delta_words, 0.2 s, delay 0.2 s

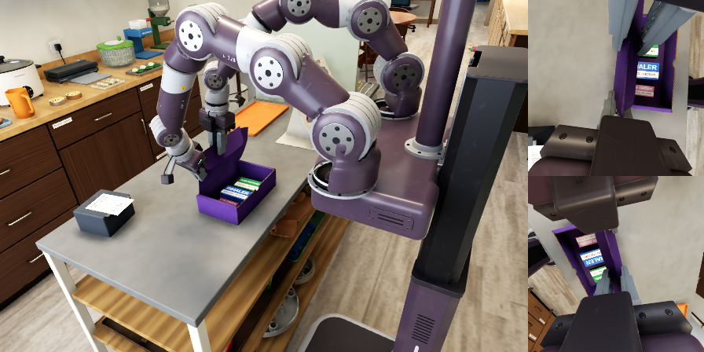R -161 487 938, -11 99 7, -83 -13 54, 19. L -212 539 875, 16 87 47, 83 14 -54, 7. Base. Camera 673, -2 53 85, 100 5 0

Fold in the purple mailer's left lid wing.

R right 2 down 2 near 1 tipaway 0 open 33 L right 1 tipaway 0 close 7
